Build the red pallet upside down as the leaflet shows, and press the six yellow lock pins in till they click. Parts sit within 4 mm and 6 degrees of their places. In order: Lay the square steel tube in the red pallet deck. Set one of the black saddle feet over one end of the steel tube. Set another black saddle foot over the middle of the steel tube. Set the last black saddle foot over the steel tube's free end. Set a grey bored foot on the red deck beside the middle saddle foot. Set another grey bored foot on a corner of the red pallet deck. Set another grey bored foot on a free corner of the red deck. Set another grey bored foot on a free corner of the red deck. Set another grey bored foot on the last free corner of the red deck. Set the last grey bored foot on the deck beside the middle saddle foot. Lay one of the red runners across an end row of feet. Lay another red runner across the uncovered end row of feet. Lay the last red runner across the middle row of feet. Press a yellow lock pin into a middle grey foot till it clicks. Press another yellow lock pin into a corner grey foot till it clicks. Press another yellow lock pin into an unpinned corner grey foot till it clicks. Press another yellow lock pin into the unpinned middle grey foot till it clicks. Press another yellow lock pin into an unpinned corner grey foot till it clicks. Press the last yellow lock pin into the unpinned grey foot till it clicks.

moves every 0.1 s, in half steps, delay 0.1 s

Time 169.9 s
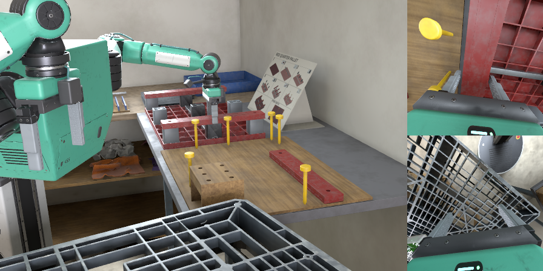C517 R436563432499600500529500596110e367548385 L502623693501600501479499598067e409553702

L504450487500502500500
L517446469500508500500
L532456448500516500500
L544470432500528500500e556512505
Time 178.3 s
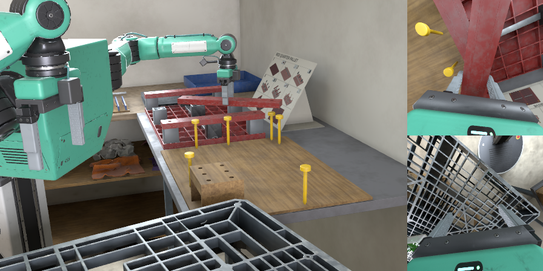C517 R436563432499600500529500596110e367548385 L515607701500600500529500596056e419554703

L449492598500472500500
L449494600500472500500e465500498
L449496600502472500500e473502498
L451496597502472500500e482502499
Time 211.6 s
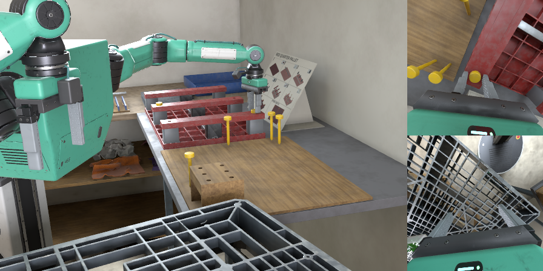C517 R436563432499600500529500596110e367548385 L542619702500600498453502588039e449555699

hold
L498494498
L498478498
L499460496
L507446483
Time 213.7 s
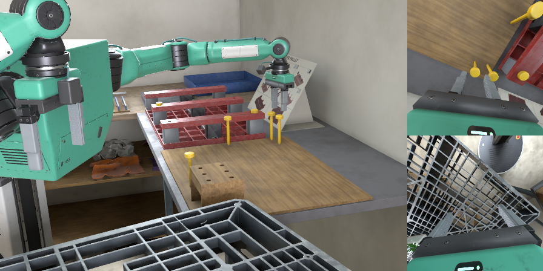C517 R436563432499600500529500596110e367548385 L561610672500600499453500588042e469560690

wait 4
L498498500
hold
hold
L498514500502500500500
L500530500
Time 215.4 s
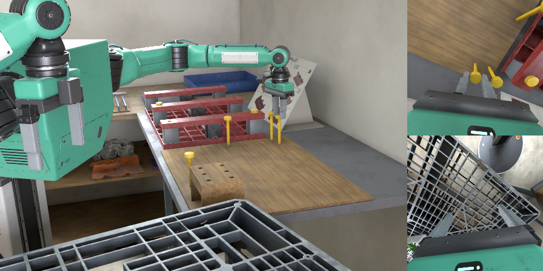C517 R436563432499600500529500596110e367548385 L562617671500600500453500588026e470561690

hold
hold
hold
L498474498
L498450500
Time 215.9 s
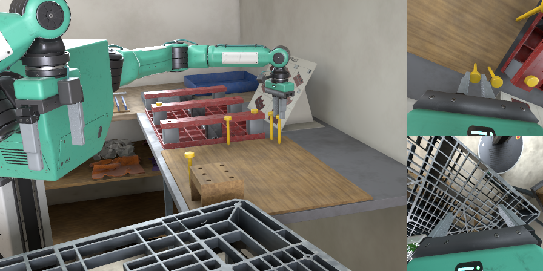C517 R436563432499600500529500596110e367548385 L562615671500600500453500588024e469561690

L498424500
L495406505
L490396514
L484400525
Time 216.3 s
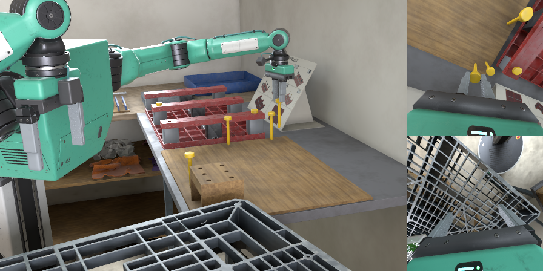C517 R436563432499600500529500596110e367548385 L561596673500600500453500588024e470558690

L475420543
L466442562
L456472578
L451498587
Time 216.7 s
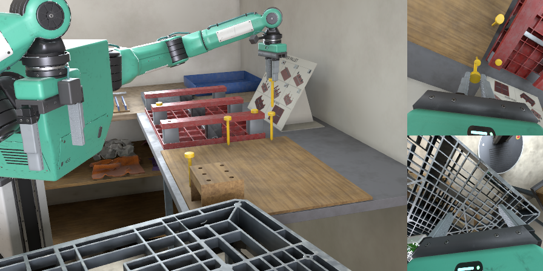C517 R436563432499600500529500596110e367548385 L554584686500600500453500588024e464556693

L452510589
L455512582
L464508563
L475504543
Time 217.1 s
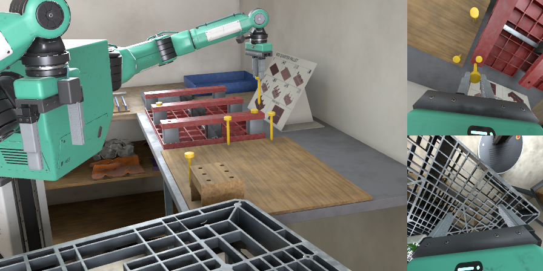C517 R436563432499600500529500596110e367548385 L545586704500600500453500588024e455555697

L485500523
hold
hold
hold
hold
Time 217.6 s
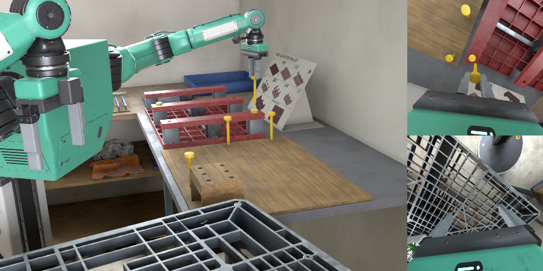C517 R436563432499600500529500596110e367548385 L544587707500600500453500588024e453555698

L498498498
B498504500
B494510500
B490517500
B486523500
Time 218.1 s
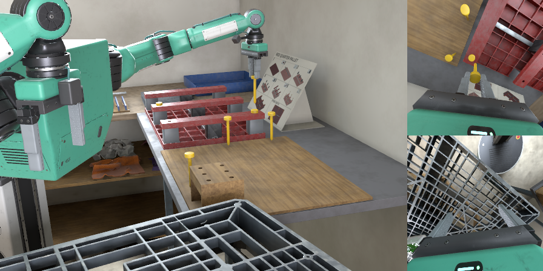C517 R435563434499600500529500596110e366548389 L543587709500600501453499588024e452555702

B482530500
B479536500
B475542500
B473546500
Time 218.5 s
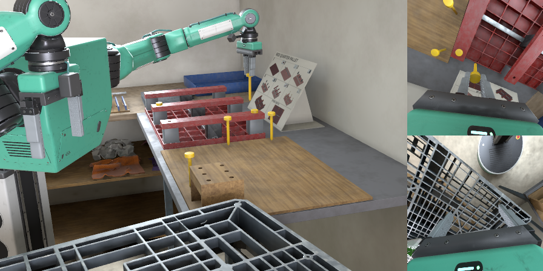C517 R431563450500600500529500596110e362548407 L539587725500600500453500588024e447555719

B470551500
B468554500
B466557500
B465559500
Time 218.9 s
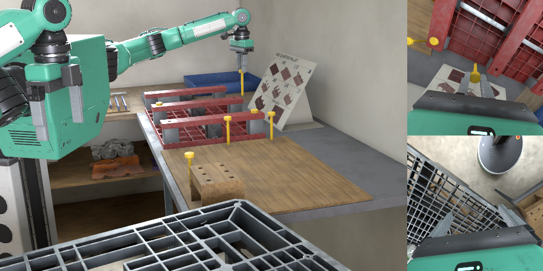C517 R425563476499600500529500596110e355548433 L533587751500600500453500588024e441555746

B464560500
B464561500
B465560500
B465558500
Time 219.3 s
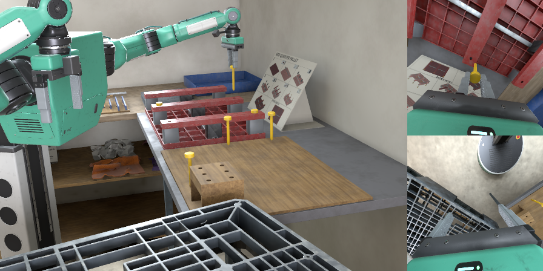C517 R417563507499600500529500596110e348548463 L525587781500600500453500588024e434555776

B466557500
B468554500
B471550500
B473546500
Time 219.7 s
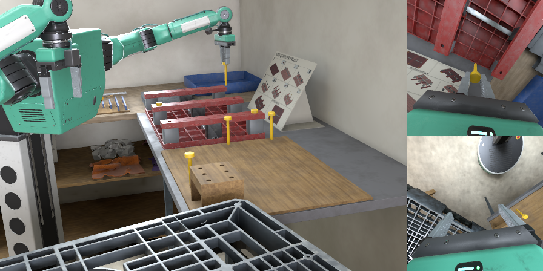C517 R411563534499600500529500596110e341548490 L518587809500600500453500588024e427555803

B476540500
B479535500
B483529500
B486523500
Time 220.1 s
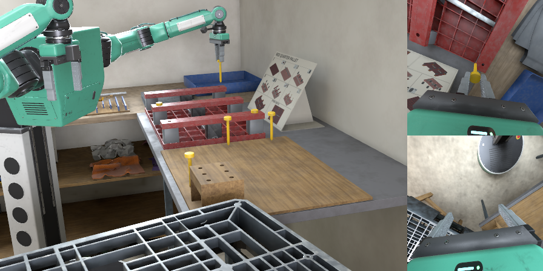C517 R406563554499600500529500596110e337549508 L514587828500600500453500588024e423555821

B490516500
B495509500
hold
hold
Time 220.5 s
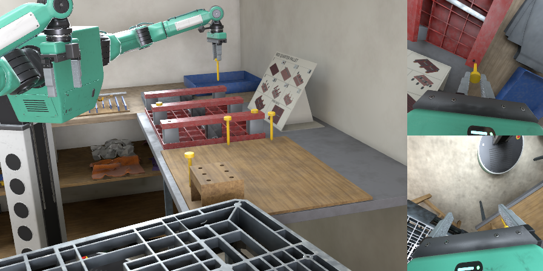C517 R404563561500600500529501596110e335549513 L512587835500600500453500588024e422555826

hold
hold
hold
hold
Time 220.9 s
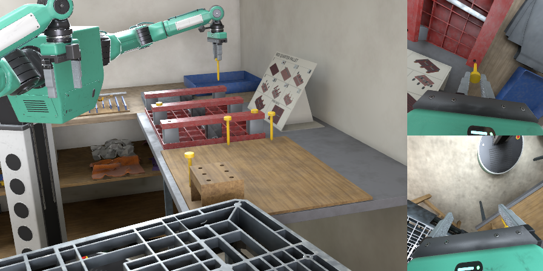C517 R404563560499600500529500596110e336548513 L512587835500600500453500588024e422555826

hold
hold
L499506494
L499516492
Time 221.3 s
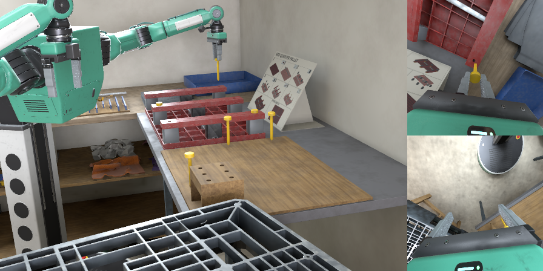C517 R404563560499600500529500596110e336548513 L512587835500600500453500588024e421555826

L499518494
L498516498
L498512500
L498506498
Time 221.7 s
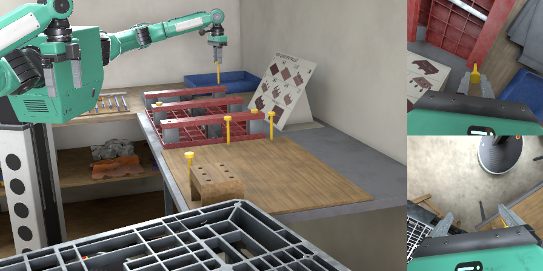C517 R404563560499600500529500596110e336548513 L512592834500600500453500588024e421555826

L498502498
hold
hold
L498498498
hold
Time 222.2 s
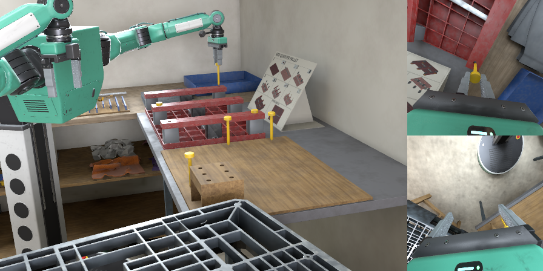C517 R404563560499600500529500596110e336548513 L513593834500600500453500588024e421555826

hold
L498504498498500500500
L498510498496500501500
L498512498
L496512499
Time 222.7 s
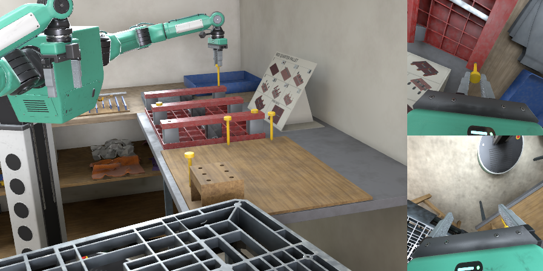C517 R404563560499600500529500596110e336548513 L513595834500600498453501588024e421555826

L496512499
L498512498
L498514498
L498514500
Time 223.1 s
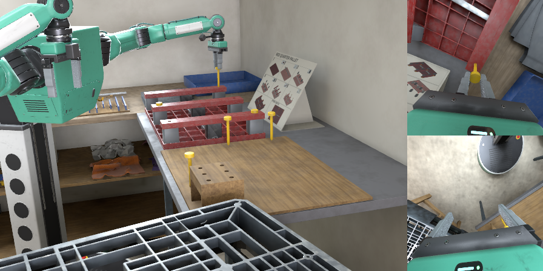C517 R404563560499600500529500596110e336548513 L512598833500600498453501588024e420555826

L498514500
L498512498
L496506499
hold
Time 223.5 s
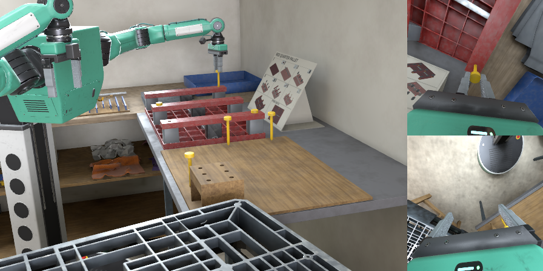C517 R404563560499600500529500596110e336548513 L512601834500600498453501588024e419555827

hold
hold
L498520498
L496544501
L496550501500500498500
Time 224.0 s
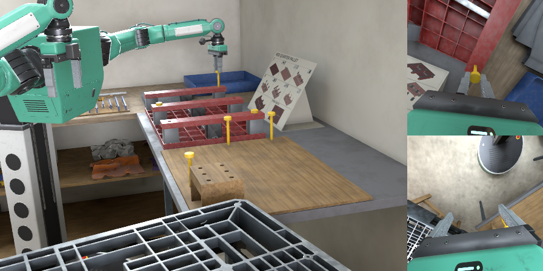C517 R404563560499600500529500596110e336548513 L512605833499600498453501588025e419555827

L496546501
L498550500
L500548502
L500546502
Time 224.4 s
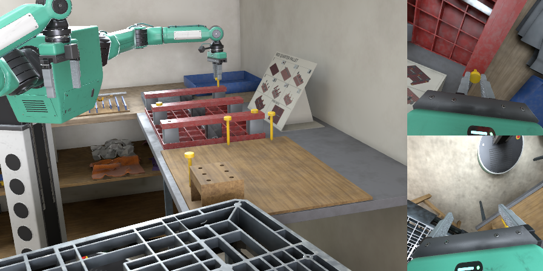C517 R404563560500600500529500596110e336548513 L512612833501600499453502588024e418555827

L498542502
L498540500
L498540500
L498536500
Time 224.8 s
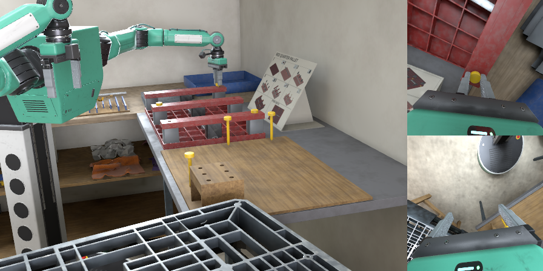C517 R404563560500600500529500596110e336548513 L512619833501600499453502588024e419555827

L498536500
hold
hold
hold
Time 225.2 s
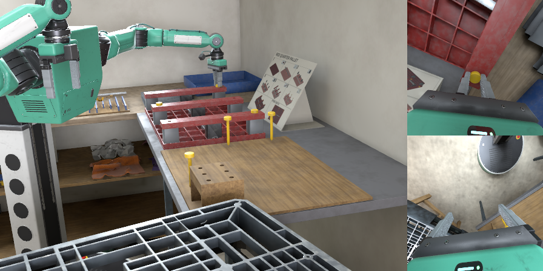C517 R404563559500600500529500596110e336548513 L512619833502600499453502588024e419555827

L498518500
L498502500
L498496500
L498494500
hold
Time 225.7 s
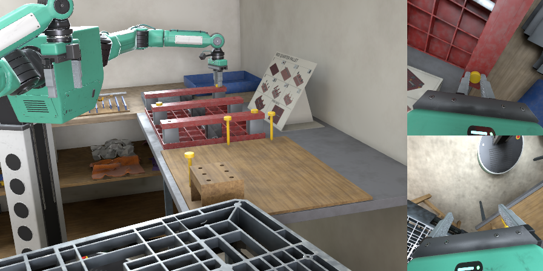C517 R405563560499600500529500596110e336548513 L512619834500600498453502588024e419556827

hold
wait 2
L498496500
L498498500500500500515
hold
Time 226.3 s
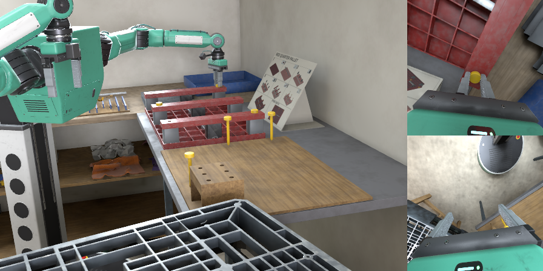C517 R404563560499600500529500596110e336548513 L512619834500600498453502588024e419555827

hold
L498498498
L497494496
L497476496
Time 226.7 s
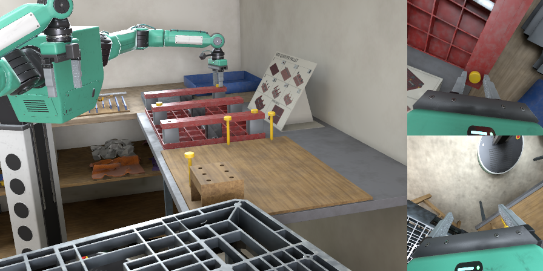C517 R404563560499600500529500596110e336548513 L512619834500600498453502588039e419555827

L500456490
L510446462
L517450432500500500503
L526458409
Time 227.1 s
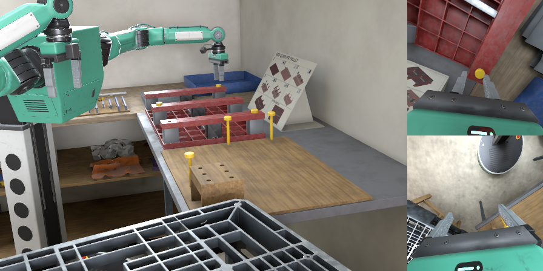C517 R404563560499600500529500596110e336548513 L514609826500600498453502588039e420555826

L528468398
L529478394
L529484394500500500500
L529486394
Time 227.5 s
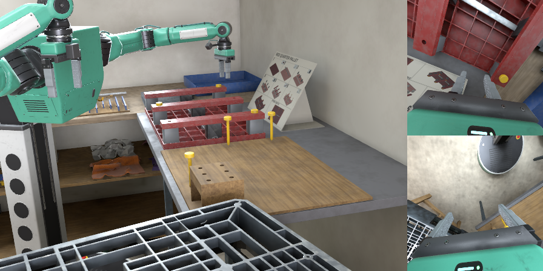C517 R404563560499600500529500596110e336548513 L521604803500600498453502588042e429558823

L529488394e556506473
L529490394500500500500e558504470
L529490392
L529492394
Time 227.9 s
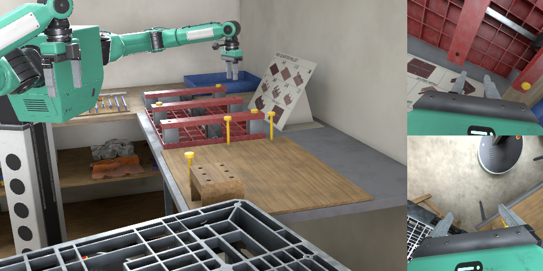C517 R404563560499600500529500596110e335549513 L528601780500600499453501588042e442560816

L529492394500500500500
L530494396
L529492394
L529492394500500500500e567502438
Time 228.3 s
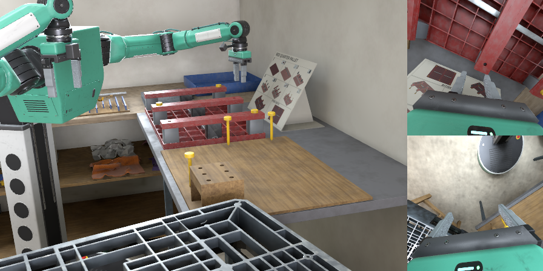C517 R404563560499600500529500596110e335548513 L535600756500600499453501588042e456562805

L529492394e564498435
L529492394
L530494396
L530494396
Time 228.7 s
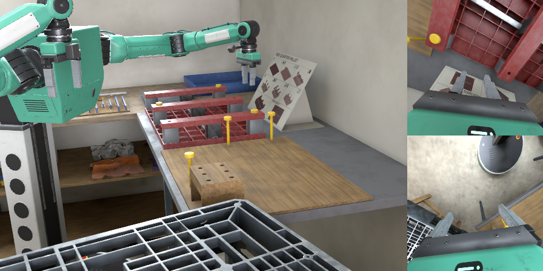C517 R404563560499600500529500596110e335548513 L542599733500600499453501588042e469562791

L529494394
L529496394
L530500396502500500500e546494407
L530504396e543492402
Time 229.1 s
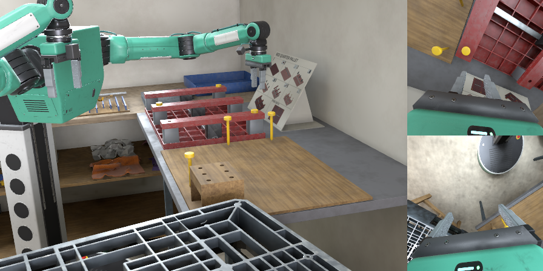C517 R404563560499600500529500596110e335548513 L549599709499600500453500588042e481562771

L530508398e536494401
L528518400
L524526411
L516532439
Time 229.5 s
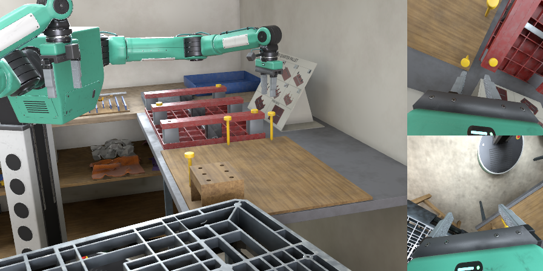C517 R404563560499600500529500596110e336549513 L555602687499600500453499588042e487562750

L507534470
L503526493
L498516502
L497508505
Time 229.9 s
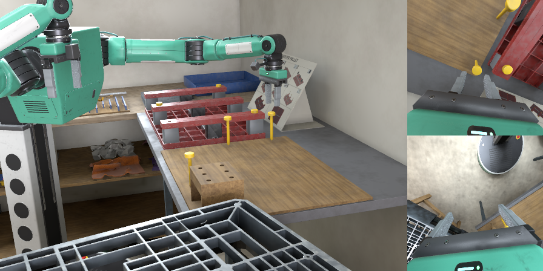C517 R404563560500600500529500596110e335549513 L556608683500600500453500588042e488564746

L498504502
L498502500
hold
hold
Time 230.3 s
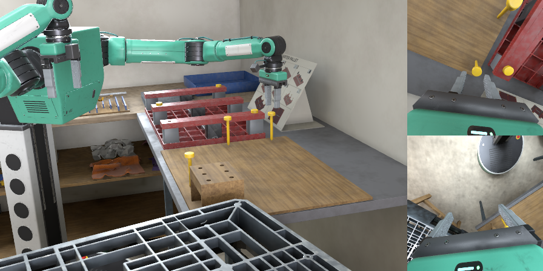C517 R404563560499600500529500596110e335549513 L556609683500600500453500588042e488565746

L499498504
hold
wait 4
L499500504
hold
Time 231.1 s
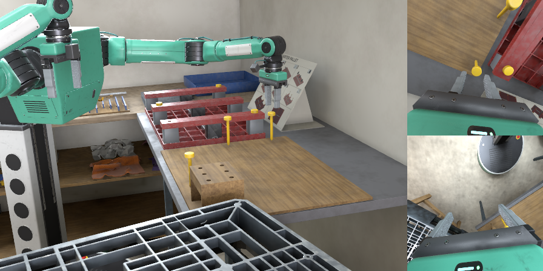C517 R404563560499600500529500596110e335549513 L556609683500600500453500588042e488565747

hold
hold
L494514503
L490530504
L492534503
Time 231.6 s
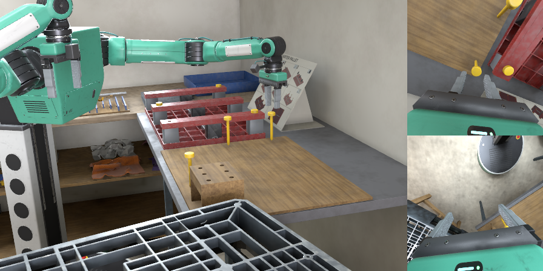C517 R404563560500600500529500596110e335549513 L556612684500600500453500588042e487567748

L496526503
L498514502
hold
hold
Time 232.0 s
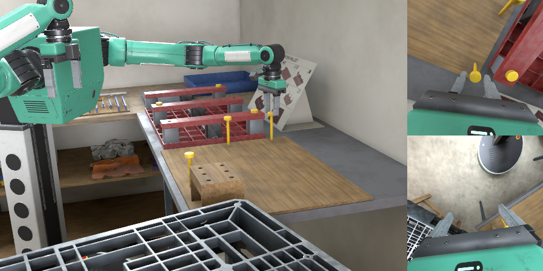C517 R404563560499600500529500596110e335549513 L556617684500600500453500588042e487569748

L496498503500500498460
L498498502500500498460
L498498502500500500470
hold
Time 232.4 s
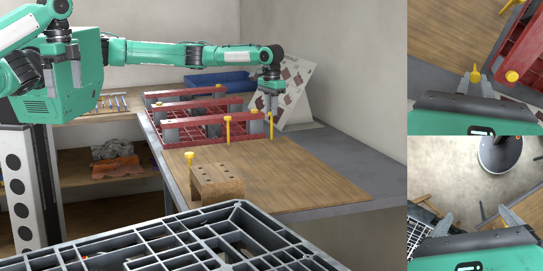C517 R404563560499600500529500596110e335549513 L555617684500600500453500588025e487569748

hold
hold
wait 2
L498476502
L498448502e503470495
